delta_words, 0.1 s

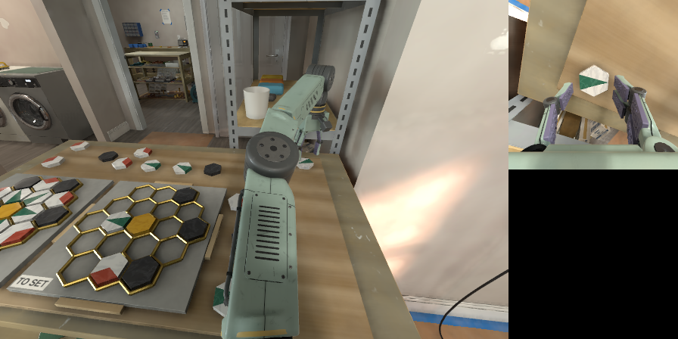R 187 363 634, 0 100 0, -94 0 -33, 68. Base. Head 8 35. Camera 430, 0 57 82, 100 0 0

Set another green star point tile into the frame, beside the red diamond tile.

R down 3 away 1 B500500500
